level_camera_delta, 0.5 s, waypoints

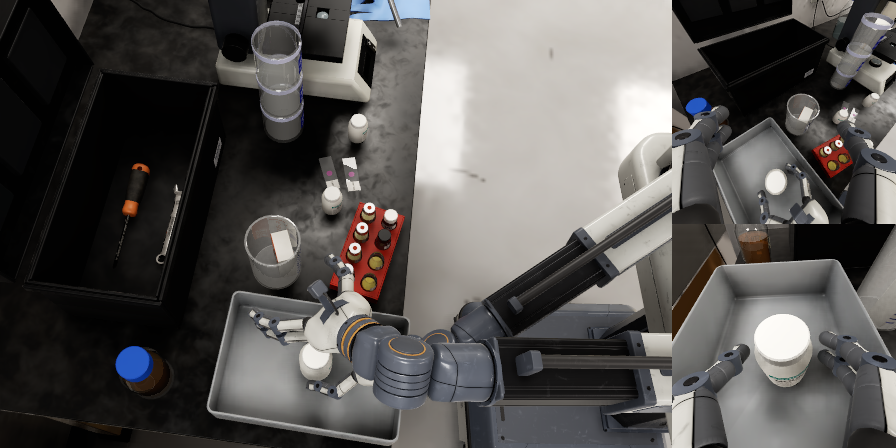R -1 1113 234, -81 58 10, 13 0 99, 76, tips 0 -47 146, 12 46 146, -12 46 147. L -33 865 281, -53 61 59, 75 0 67, 120, tips 0 69 146, 12 -68 147, -12 -68 147. Camera 2033, 3 91 41, 100 -3 0

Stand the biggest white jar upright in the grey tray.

R520465497500500500501t500500500i500500500m500500500 L500500500500500500499t500500500i500500500m500501500
